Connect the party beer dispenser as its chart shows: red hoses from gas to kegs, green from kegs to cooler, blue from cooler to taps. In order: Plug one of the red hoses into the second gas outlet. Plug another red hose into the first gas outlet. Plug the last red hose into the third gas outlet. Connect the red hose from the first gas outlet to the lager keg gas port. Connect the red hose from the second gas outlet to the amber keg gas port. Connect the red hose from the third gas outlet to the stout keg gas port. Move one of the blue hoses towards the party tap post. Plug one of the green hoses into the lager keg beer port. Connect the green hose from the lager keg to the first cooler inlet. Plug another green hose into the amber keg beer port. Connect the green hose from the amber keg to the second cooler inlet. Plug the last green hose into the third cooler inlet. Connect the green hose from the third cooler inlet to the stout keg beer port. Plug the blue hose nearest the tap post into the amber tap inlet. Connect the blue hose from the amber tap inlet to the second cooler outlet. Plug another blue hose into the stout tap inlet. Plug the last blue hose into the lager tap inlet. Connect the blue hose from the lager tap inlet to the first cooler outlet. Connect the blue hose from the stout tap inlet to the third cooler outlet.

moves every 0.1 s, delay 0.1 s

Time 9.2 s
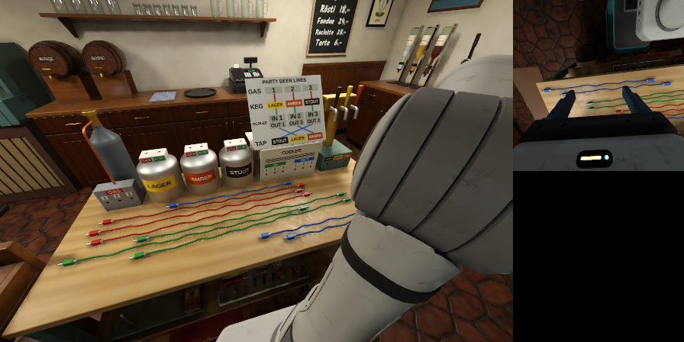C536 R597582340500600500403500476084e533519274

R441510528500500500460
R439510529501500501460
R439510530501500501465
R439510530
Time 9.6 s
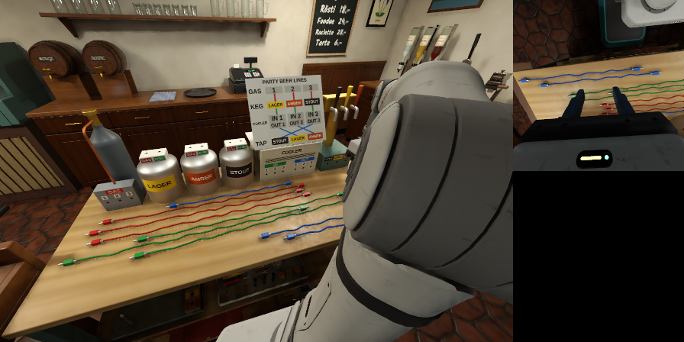C536 R569587354501600500403500476044e529519270

R439511529500499501500
R438511529501497502500
R437511528502494503500
R436511525503490504500
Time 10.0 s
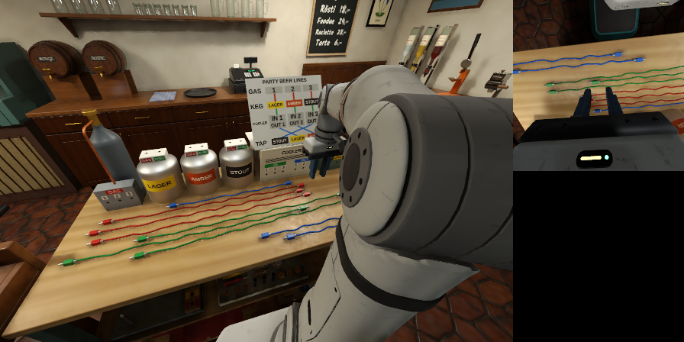C536 R543591366499600500404500472027e530519275

R434511520504487505500
R433512514504485506500
R432512508505483506500
R432513502505483506500
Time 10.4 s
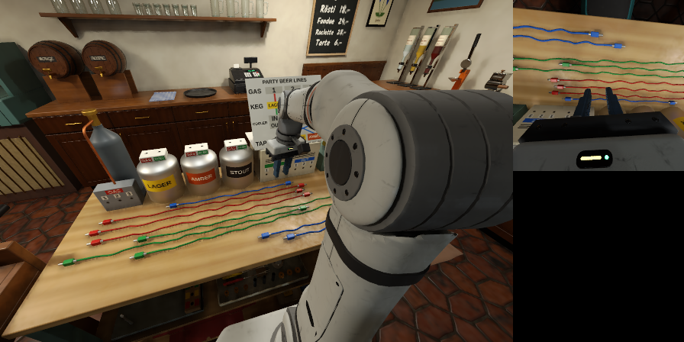C536 R515597372492600505413496452027e528519279

R431513496505483506500
R432513491504482506500
R432513488504482506500
R433513486505483506500
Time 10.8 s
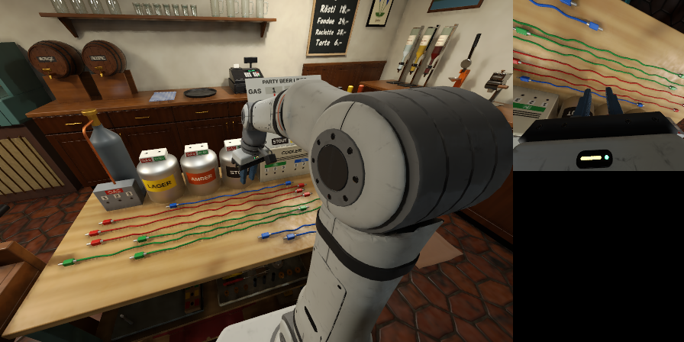C536 R486602369483598508428493431027e526519280

R433513485505483506500
R433513484504482506500
R433513484504482506500
R433513486505482506500
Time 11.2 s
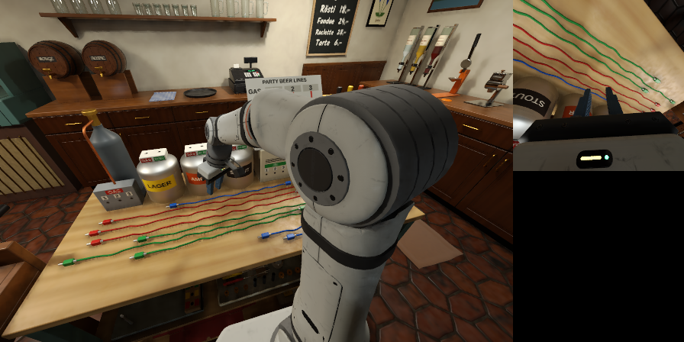C536 R458608362474596509448494415027e521520283

R432513488505483506500
R431513491504483506500
R431513493504482505500
R431513496504482506500
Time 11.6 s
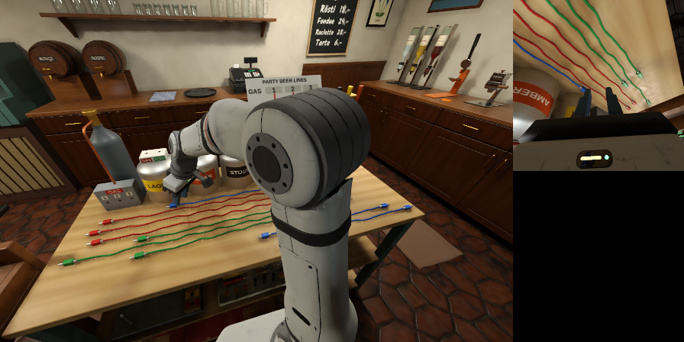C536 R429614358466594507472497404027e509523291

R431513498504483506500
R432513501505483506500
R431512504505482506500
R431512506505482506500
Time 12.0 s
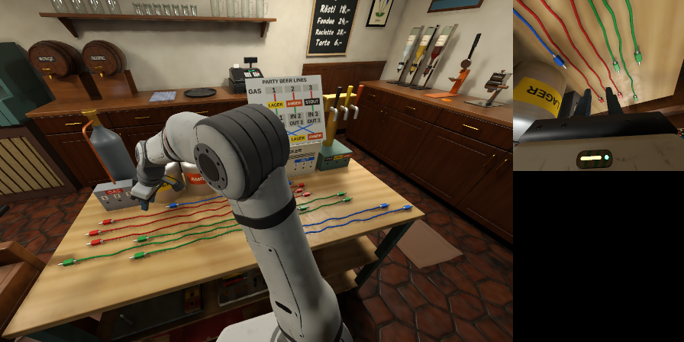C536 R400619358457590503497502400027e492531301

R431512507504483506500
R432512507504484505500
R433512507504486505500
R436513507503489504500
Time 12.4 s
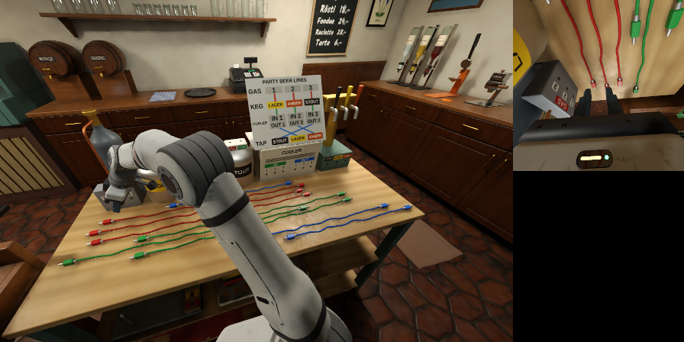C536 R372624361452588497520508402027e473547310

R443514507502493503500
R460517505501496502500
R478519503
R491515502
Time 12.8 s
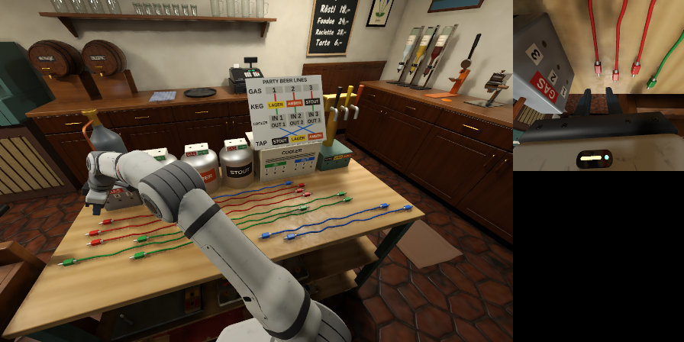C536 R355630362450587495527510404027e461561314

R497510501
R500504501501500501500
hold
R500500500
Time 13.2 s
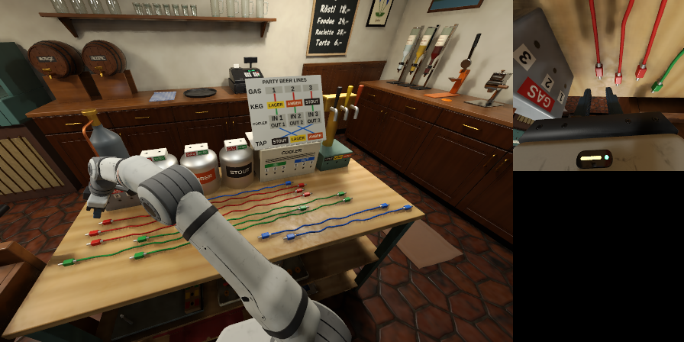C536 R353634363449586496526511404027e459564315

hold
R500500500500500500497
R500503501
R501508501
R502516501500501500500
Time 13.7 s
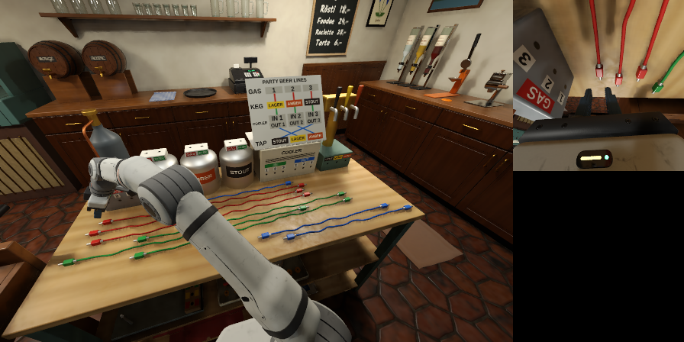C536 R354636363449586496526511404024e459564315

R502521501
R501522501499501500500
R501519501
R501514500
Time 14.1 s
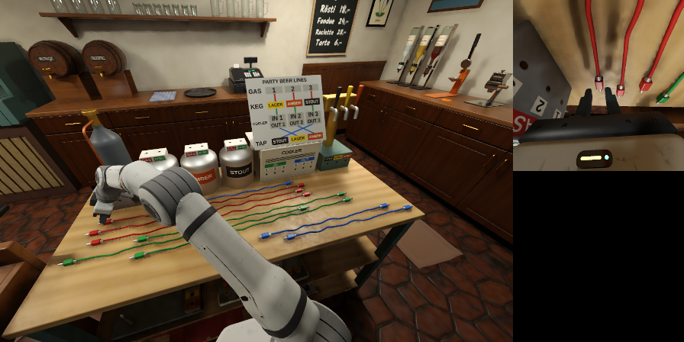C536 R354644363449586496525510404024e458566316

R500510500
R500507500
R500505500
hold
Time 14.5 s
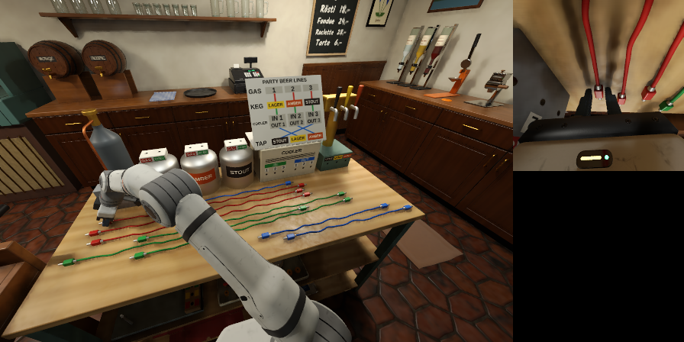C536 R354648363449586496525510404024e457568317

hold
R500499500500500500476
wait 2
R500500500
hold
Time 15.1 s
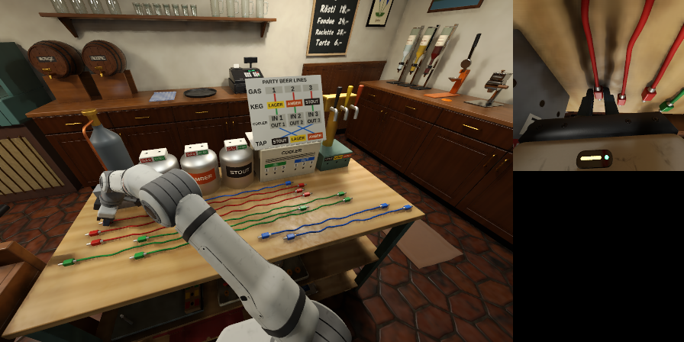C536 R354648363449586496525510404016e457568317

hold
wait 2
R500496500
R500491499500501500500
R500479499500504500500
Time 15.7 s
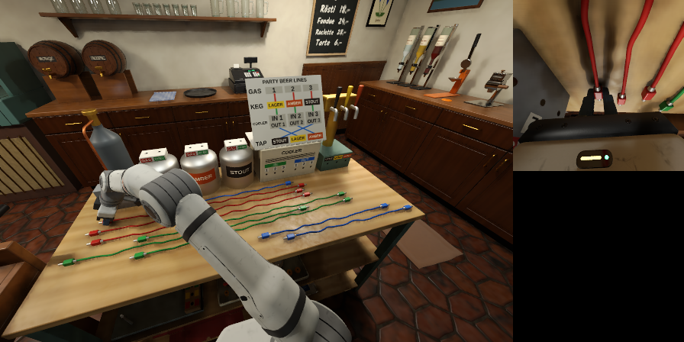C536 R354646363449586496524510404015e458567317

R501470498499509501500
R503473497498518502500
R505483495497526502500
R507490493496529502500
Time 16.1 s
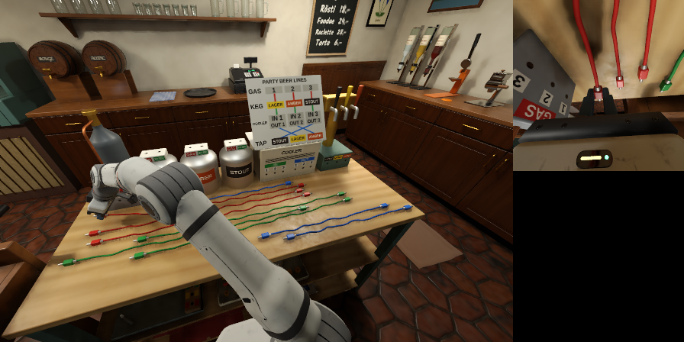C536 R355636362448585506500507400015e461558311

R509493491496530503500
R510494491497530503500
R510495492497530503500
R511496495496530503500
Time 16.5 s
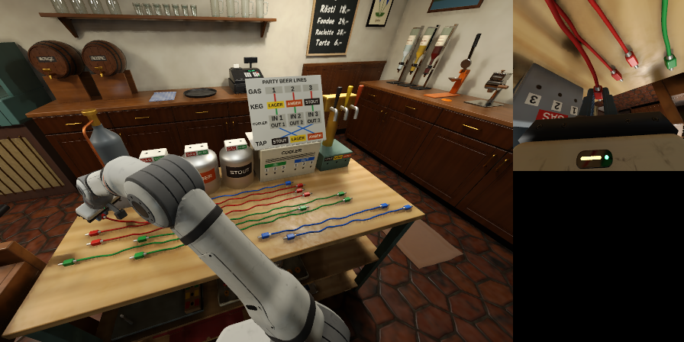C536 R359634359451583525457502410015e464550304

R512498498496530503500
R510503505496530502500
R507507511496530502500
R503508515496531503500
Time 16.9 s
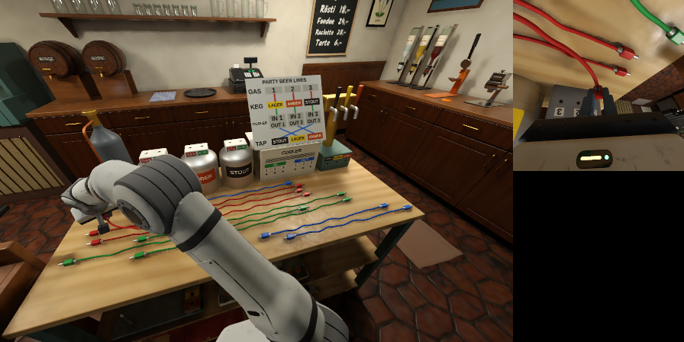C536 R363635360462584539423495436015e463550300

R501507516496530503500
R499505518497526503500
R497504520498520502500
R497502515499511501500
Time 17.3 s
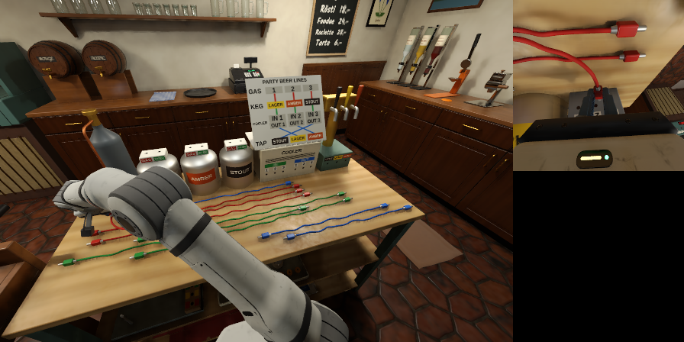C536 R363637368476584548405490469015e457558303

R498501509
R499500504500501501500
hold
hold
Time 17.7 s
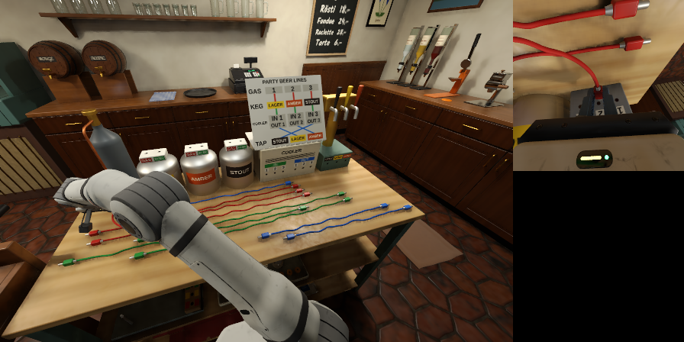C536 R362638371477584548404489473015e456560304

R500499500
hold
hold
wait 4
R500500501499500499500
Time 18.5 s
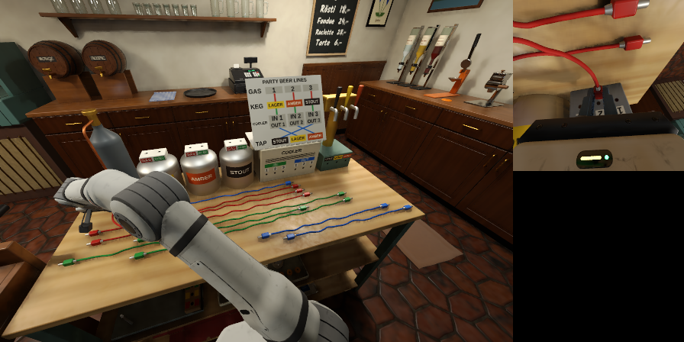C536 R362637371477584548404489473015e456560304

R500500503
R500500505498500499500
R501499505
R501500505498499500500
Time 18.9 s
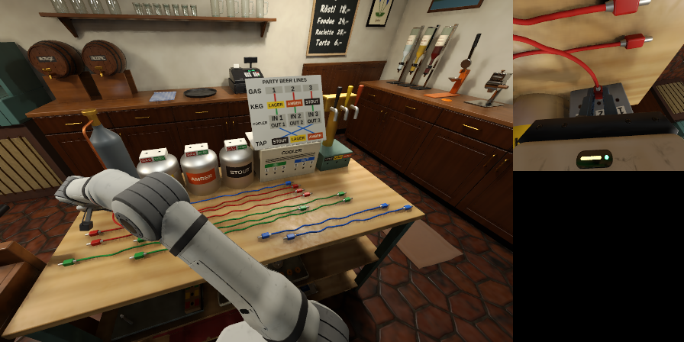C536 R362637372478586546404490473015e456561305

R500500505498499499500
R500500505498500499500
R499500505
R499499505
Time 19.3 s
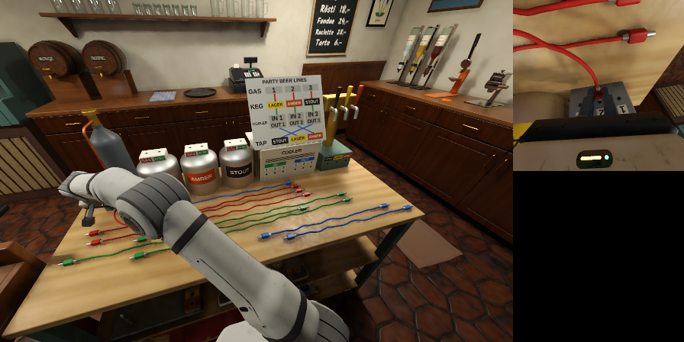C536 R363638374478587544404490473015e455563307

R499499505
R499500505
R498500505
R498500505
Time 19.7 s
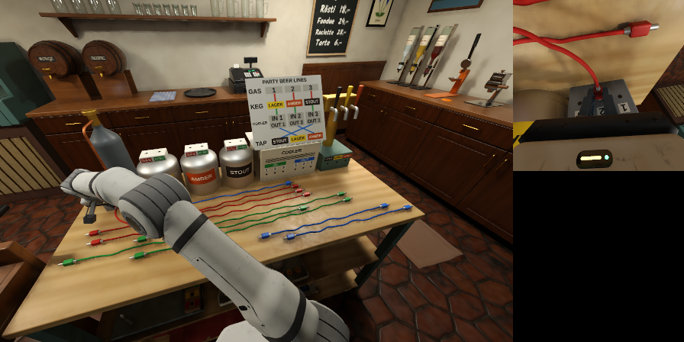C536 R362637376478587544404490473015e454565308

R499500506
R498500507
R498500507
R498500507
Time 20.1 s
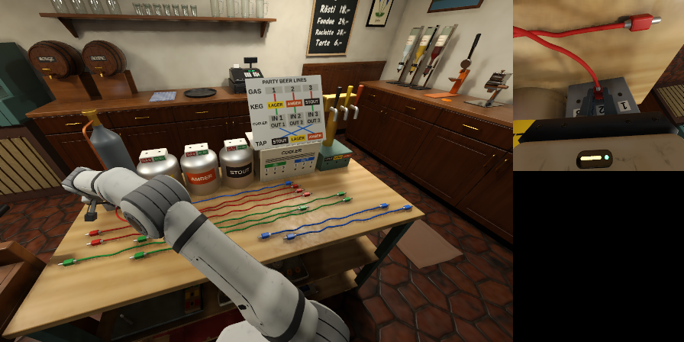C536 R361637378478587544404490473015e454566310

R498501508
R498501510
R497501510
R497500510
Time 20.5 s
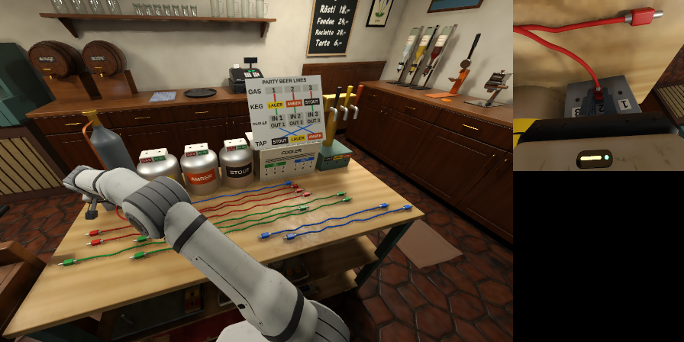C536 R361637380479588543404490473015e453568311

R499501501500500500500
R500501501501500501500
hold
hold
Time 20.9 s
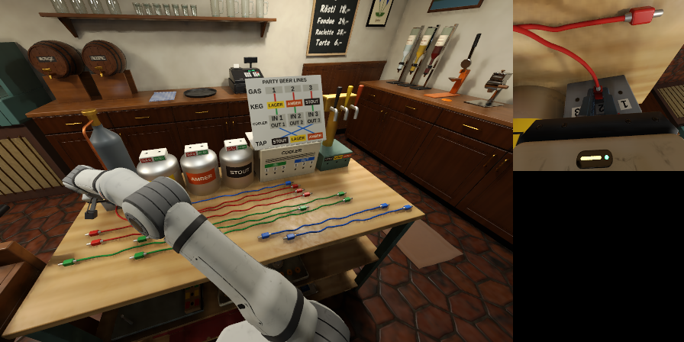C536 R361637380479587544404490473015e453568310

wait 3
R500500501
hold
hold
R500500501500500500514
R500500501501500500512
hold
